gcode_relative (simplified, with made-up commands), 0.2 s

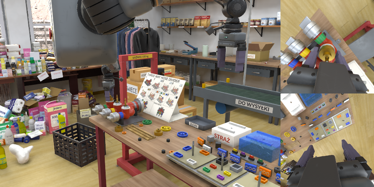R 529 -78 453, 0 0 -100, 0 -100 0, 94. L 260 809 127, 0 0 -100, 58 82 0, 60. Base. Camera -109 -877 606, 32 91 -25, 94 -34 -2

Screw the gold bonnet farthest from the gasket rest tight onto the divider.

T2 G91 G1 X-0.3 Y0.0 Z0.4 A0.5 B0.1 C23.9 S59.7
